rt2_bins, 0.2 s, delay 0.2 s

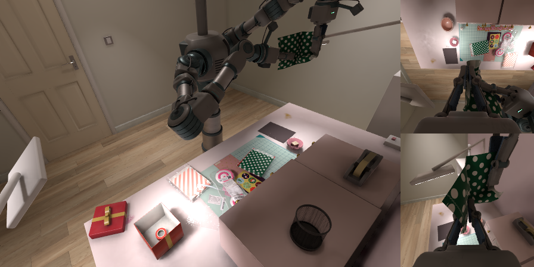R 420 -96 559, 62 75 -24, 77 -63 4, 2. L 504 -86 592, 0 0 -100, -42 -91 0, 2. Base. Camera 529 -957 817, -44 67 -60, 87 49 -9

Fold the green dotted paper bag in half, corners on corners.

0 126 115 129 121 135 128 242 128 128 128 128 128 177 255 128 128 128
